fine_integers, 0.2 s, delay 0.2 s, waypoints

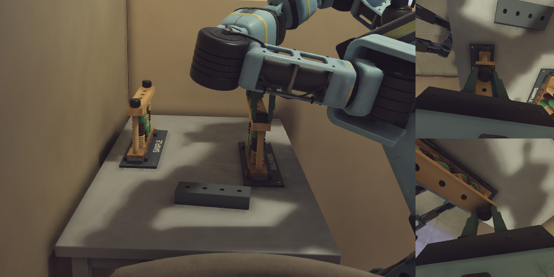R 511 -63 175, 0 0 -100, 98 -18 0, 29. L 385 145 175, 0 0 -100, 94 34 0, 29. Base. Camera -129 1238 504, 50 -81 -31, -85 -53 3
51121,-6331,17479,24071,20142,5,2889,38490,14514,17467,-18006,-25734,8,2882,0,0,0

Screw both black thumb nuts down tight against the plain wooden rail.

51163,-6363,17504,24233,19945,6,1677,38514,14517,17554,-18249,-25564,6,1689,5,-10,-1
